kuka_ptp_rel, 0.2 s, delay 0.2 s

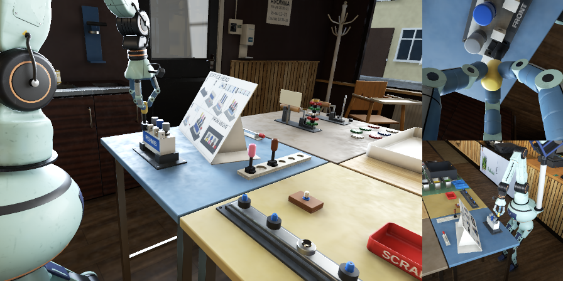R joints -23 2 128 -8 34 -136, 340 144 179, 13 4 -99, -96 26 -11, 14, tips 0 -14 145, 12 8 146, -15 9 146. Torso joints 256. Base. Camera -114 -675 378, 65 69 -33, 74 -67 4

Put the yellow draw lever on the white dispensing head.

PTP_REL {A1 0.50, A2 0.59, A3 -0.63, A4 0.64, A5 0.12, A6 -3.00}
GRIP(31.2)
